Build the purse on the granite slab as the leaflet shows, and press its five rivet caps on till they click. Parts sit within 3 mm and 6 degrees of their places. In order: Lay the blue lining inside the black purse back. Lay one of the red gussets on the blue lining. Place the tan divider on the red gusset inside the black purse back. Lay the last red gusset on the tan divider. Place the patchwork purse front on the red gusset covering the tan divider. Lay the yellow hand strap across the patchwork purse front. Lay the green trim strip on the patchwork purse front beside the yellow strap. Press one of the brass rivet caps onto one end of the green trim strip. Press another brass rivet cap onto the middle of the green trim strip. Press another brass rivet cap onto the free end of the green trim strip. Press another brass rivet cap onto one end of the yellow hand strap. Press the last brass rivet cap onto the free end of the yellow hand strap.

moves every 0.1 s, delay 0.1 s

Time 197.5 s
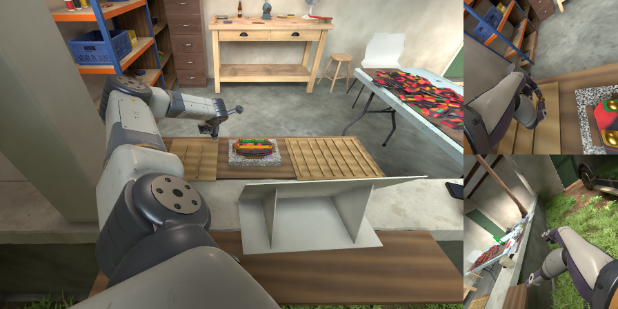C541 R634582213529530591595501469096t515488623i521606624m504606625r487607622l472604602e547623138 L478638437500600500545500411002t517465606i521443608m507455562r490457555l478458551e438553358 E562541

L556491488500501500500
L557491488
L556493488500501500500
L557496488e534512510
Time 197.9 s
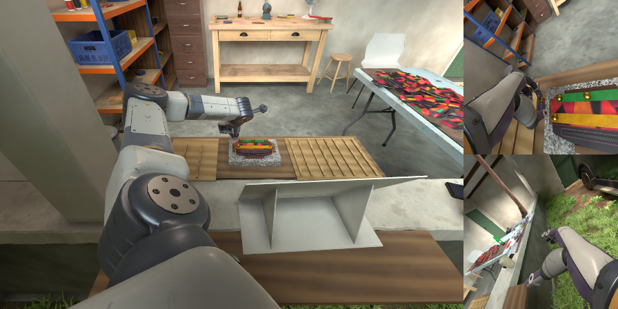C541 R634582213529530591595501469096t515488623i521606624m504606625r487607622l472604602e547623138 L500634432500600500544500410002t518466606i520443608m507455562r490457555l478458550e447559362 E562541

L556500488500501500500e536513508
L556500488e539513507
L553503488e540513505
L549502489500501500500
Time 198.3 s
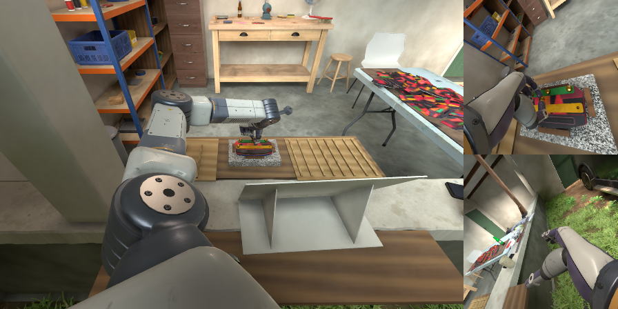C541 R634582213529530591595501469096t515488623i521606624m504606625r487607622l472604602e547623138 L522634428500600500543500410002t518466606i520443608m507455562r490457555l478458550e460564365 E562541

L540501491
L527501494
L516501497
L507500499
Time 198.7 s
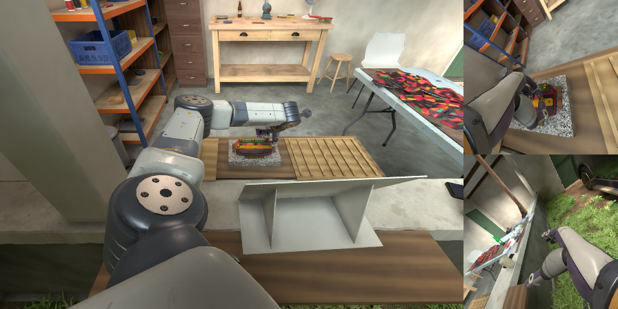C541 R634582213529530591595501469096t515488623i521606624m504606625r487607622l472604602e547623138 L536635425499600500542500409002t518466606i520443608m507455562r490457555l478458550e473567366 E562541

L502500499
hold
hold
hold
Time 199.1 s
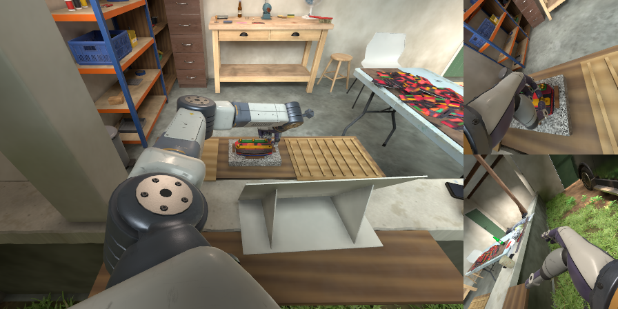C541 R634582213529530591595501469096t515488623i521606624m504606625r487607622l472604602e547623138 L538635425500600500542500409002t518466606i520443608m507455562r490457555l478458550e475568366 E562541

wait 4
L499504501t502492496i501509494r500500501
L499509502501500500500t502491496
L499510501
L499509501501500500500
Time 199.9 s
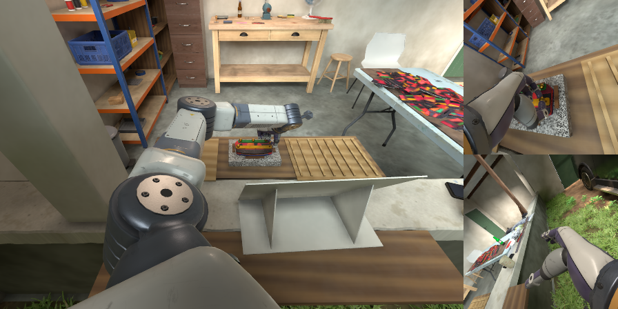C541 R634582213529530591595501469096t515488623i521606624m504606625r487607622l472604602e547623138 L537637425499600501542501409002t519466606i519443608m507455562r490457556l478458550e475569366 E562541

L499507500
L500507500
L500506500
L500506500
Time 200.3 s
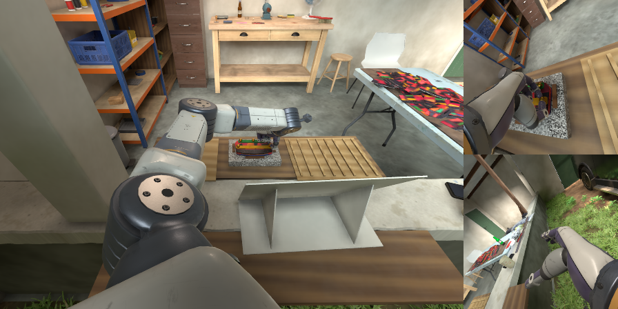C541 R634582213529530591595501469096t515488623i521606624m504606625r487607622l472604602e547623138 L537640425499600501542501409002t519466606i519443608m507455562r490457556l478458550e475570366 E562541

L500506500
L500507500t501490495i502510494
L500509500t501487494i502512493
L500510500t501485493i502514492
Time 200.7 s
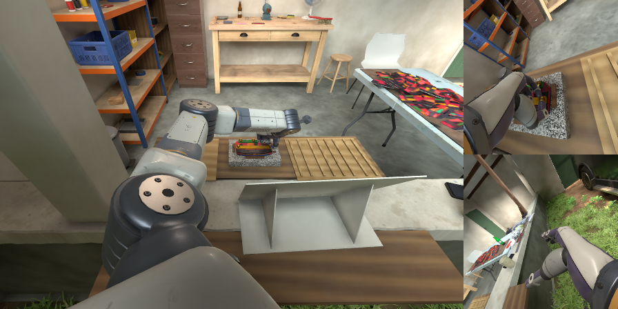C541 R634582213529529591595501469096t515488623i521606624m504606625r487607622l472604602e547623138 L537641426500600502542502409002t519466606i520443607m507455562r490457556l478458550e476570366 E562541

Lt502483491i502516490
Lt503481490i503518489
Lt504479488i504519487
hold
hold
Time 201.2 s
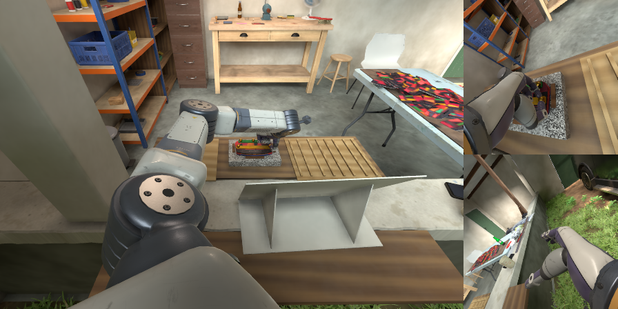C541 R634582213529529591595501469096t515488623i521606624m504606625r487607622l472604602e547623139 L537641426500600502542502409002t517466606i519443607m507455562r490457556l478458550e476571366 E562541

L500506500t504480489
L500503500t503484492i503515491
L500501500t501494498i501506498
L499500500500500501500t500501500i500499500
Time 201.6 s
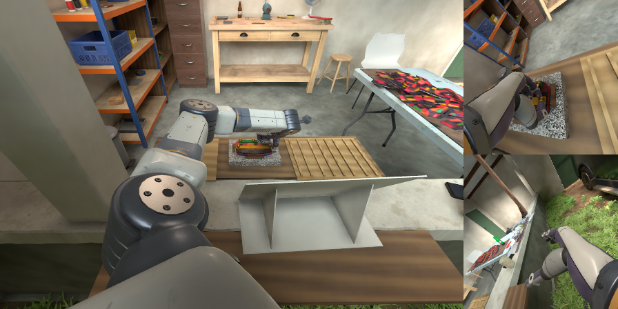C541 R634582213529530591595501469096t515488623i521606624m504606625r487607622l472604602e547623138 L537641425500600501542501409002t517466606i519443607m507455562r490457556l478458550e476571366 E562541

Lt500504500i500497500
L500500500t500506500i499495499
Lt500506501i499493500m500501505r500502503l500500503
Lt500502501m500501506r500501503l500502503
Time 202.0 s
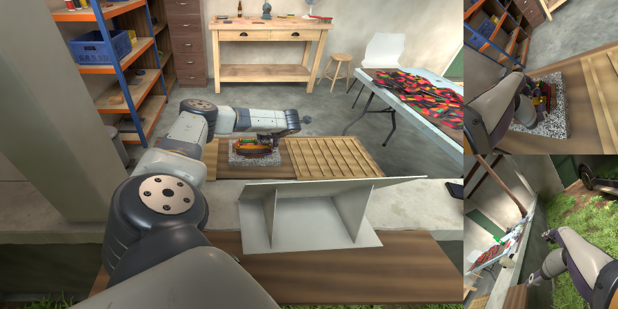C541 R634582213529530591595501469096t515488623i521606624m504606625r487607622l472604602e547623138 L537641425499600501542502409009t517470606i518439606m507455562r490457556l478458550e476570365 E562541

Lm500502508r500502507l501502504
L500495501t500499500i499497502m500501507r500501504l501502506
L500487501
L500477500501500499500t499510500i498486500m500500503r500500502l500500503
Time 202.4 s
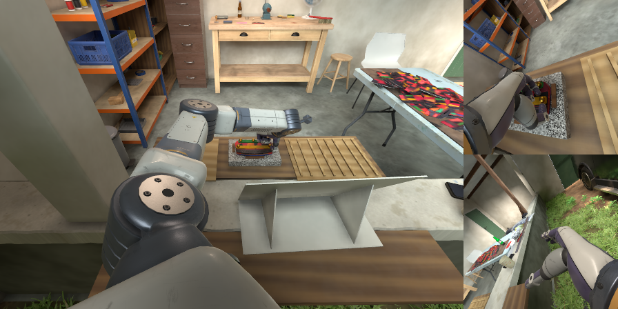C541 R634582213529530591595501469096t515488623i521606624m504606625r487607622l472604602e547623138 L537640425499600502542502409011t517471607i517435608m507457572r490459562l478460556e476570365 E562541

L500467499502500499500t498516508i498479512m500500502r500500502l500500501
L499464499506500497500t499523516i498470517r500500502l501500501
L499466498512500495500t498531515i500474514r500500502
L498472497516500493500t502526508
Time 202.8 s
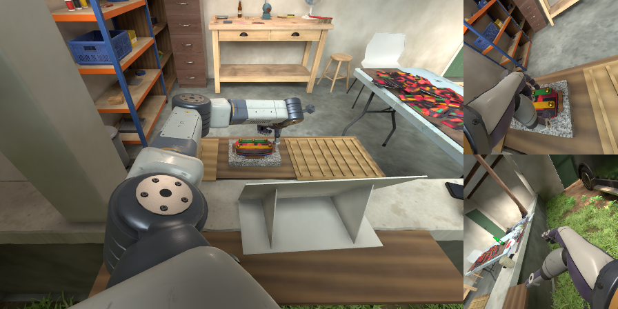C541 R634582213529530591595501469096t515488623i521606624m504606625r487607622l472604602e547623138 L537627425502600507542506410044t516491619i515406624m507457574r490459564l478460559e472567366 E562541

L499475497518501492500t500515501i501492499l500501501
L499477497518501491500t500505499i500497499r500501501
L499477497519500491500
L499479497518500491500
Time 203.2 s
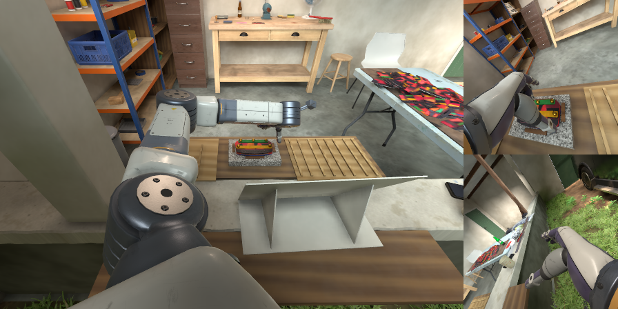C541 R634582213529530591595501469096t515488623i521606624m504606625r487607622l472604602e547623138 L537617425513594531543523413071t516512623i516395624m507457574r490460566l478461560e464564366 E562541

L499481498516500492500
L499485498513500494500
L500489499510500496500
L500494499506500498500
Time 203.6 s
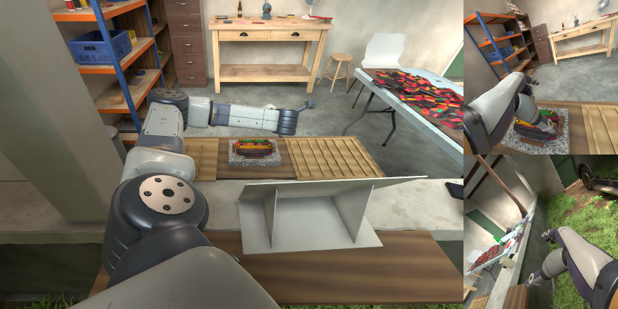C541 R634582213529530591595501469096t515488623i521606624m504606625r487607622l472604602e547623138 L537609425521584550546536419071t515512623i515395624m507457574r490460566l478461560e459563365 E562541

hold
hold
hold
hold
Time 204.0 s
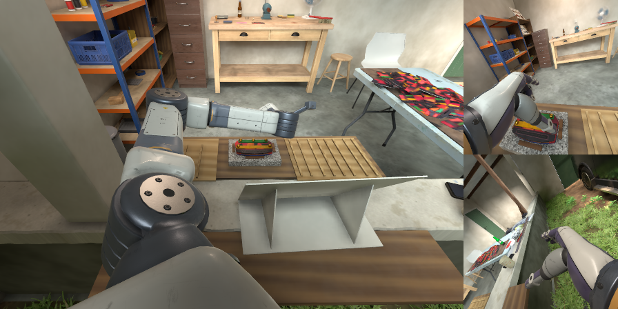C541 R634582213529530591595501469096t515488623i521606624m504606625r487607622l472604602e547623138 L537608425522582553547539420071t515512623i515395624m507457574r490460566l478461560e458563365 E562541

hold
hold
hold
hold
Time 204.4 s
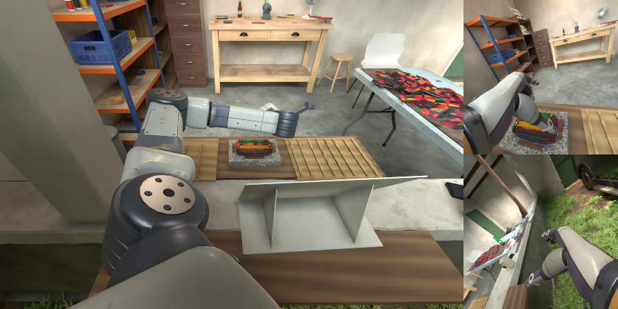C541 R634582213529530591595501469096t515488623i521606624m504606625r487607622l472604602e547623138 L537608425522582553547538420071t515512623i515395624m507457574r490460566l478461560e458563365 E562541

hold
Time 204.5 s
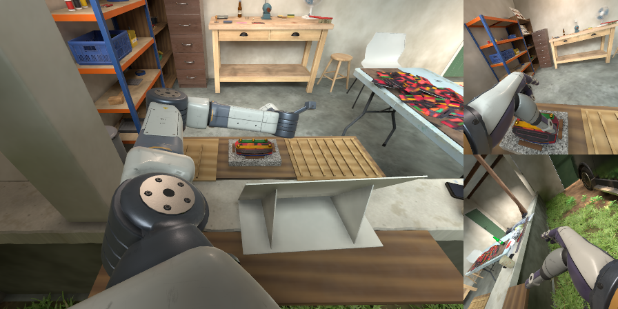C541 R634582213529530591595501469096t515488623i521606624m504606625r487607622l472604602e547623138 L537608425522582553547538420071t515512623i515395624m507457574r490460566l478461560e458563365 E562541

hold
hold
hold
hold
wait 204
done
